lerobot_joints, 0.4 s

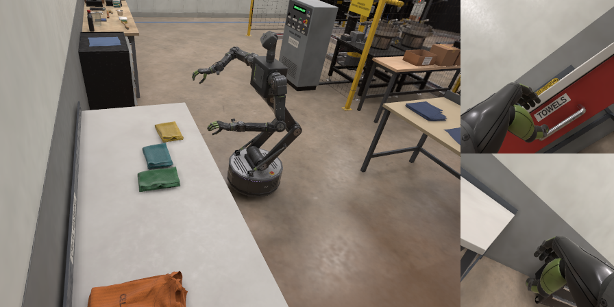R joints 61 83 -75 129 10 -55 85, 494 -347 954, 50 -7 -86, 85 -13 50, 47, tips 15 16 124, 21 78 125, 4 78 125, -13 78 122, -27 80 110. L joints -5 19 -14 100 106 10 -89, 529 201 790, 80 -9 -60, -60 6 -80, 48, tips 15 -15 125, 21 -78 126, 4 -78 126, -12 -78 122, -27 -81 109. Torso joints 386. Base. Camera 1164 2078 2001, -32 -75 -58, -94 34 8
{"right_j1.pos": 60.6, "right_j2.pos": 82.8, "right_j3.pos": -75.3, "right_j4.pos": 129.4, "right_j5.pos": 9.5, "right_j6.pos": -54.7, "right_j7.pos": 84.8, "right_grip.pos": 49, "right_thumb_x.pos": 14.9, "right_thumb_y.pos": 15.7, "right_thumb_z.pos": 123.9, "right_index_x.pos": 21.4, "right_index_y.pos": 77.7, "right_index_z.pos": 125.2, "right_middle_x.pos": 3.9, "right_middle_y.pos": 78.0, "right_middle_z.pos": 125.3, "right_ring_x.pos": -12.8, "right_ring_y.pos": 78.1, "right_ring_z.pos": 121.6, "right_little_x.pos": -27.3, "right_little_y.pos": 80.0, "right_little_z.pos": 109.6, "left_j1.pos": -5.3, "left_j2.pos": 19.2, "left_j3.pos": -14.2, "left_j4.pos": 100.3, "left_j5.pos": 105.9, "left_j6.pos": 10.5, "left_j7.pos": -88.6, "left_grip.pos": 50, "left_thumb_x.pos": 14.6, "left_thumb_y.pos": -15.5, "left_thumb_z.pos": 124.6, "left_index_x.pos": 21.3, "left_index_y.pos": -78.1, "left_index_z.pos": 125.7, "left_middle_x.pos": 3.6, "left_middle_y.pos": -78.1, "left_middle_z.pos": 125.6, "left_ring_x.pos": -12.2, "left_ring_y.pos": -78.3, "left_ring_z.pos": 121.7, "left_little_x.pos": -27.2, "left_little_y.pos": -80.8, "left_little_z.pos": 109.4, "t1.pos": 386.0, "forward.pos": 0.0, "left.pos": 0.0, "turn_left.pos": 0.0}

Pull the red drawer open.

{"right_j1.pos": 60.6, "right_j2.pos": 82.8, "right_j3.pos": -75.4, "right_j4.pos": 129.4, "right_j5.pos": 9.4, "right_j6.pos": -54.8, "right_j7.pos": 84.9, "right_grip.pos": 50, "right_thumb_x.pos": 15.0, "right_thumb_y.pos": 15.4, "right_thumb_z.pos": 123.9, "right_index_x.pos": 21.4, "right_index_y.pos": 77.0, "right_index_z.pos": 125.2, "right_middle_x.pos": 3.9, "right_middle_y.pos": 78.1, "right_middle_z.pos": 125.3, "right_ring_x.pos": -12.7, "right_ring_y.pos": 77.4, "right_ring_z.pos": 121.6, "right_little_x.pos": -27.2, "right_little_y.pos": 79.4, "right_little_z.pos": 109.6, "left_j1.pos": -3.5, "left_j2.pos": 13.2, "left_j3.pos": -16.3, "left_j4.pos": 92.3, "left_j5.pos": 78.7, "left_j6.pos": 17.7, "left_j7.pos": -66.1, "left_grip.pos": 50, "left_thumb_x.pos": 14.6, "left_thumb_y.pos": -15.2, "left_thumb_z.pos": 124.6, "left_index_x.pos": 21.3, "left_index_y.pos": -77.4, "left_index_z.pos": 125.7, "left_middle_x.pos": 3.7, "left_middle_y.pos": -78.2, "left_middle_z.pos": 125.6, "left_ring_x.pos": -12.2, "left_ring_y.pos": -77.6, "left_ring_z.pos": 121.7, "left_little_x.pos": -27.2, "left_little_y.pos": -81.0, "left_little_z.pos": 109.3, "t1.pos": 386.3, "forward.pos": 0.0, "left.pos": 0.0, "turn_left.pos": 0.0}
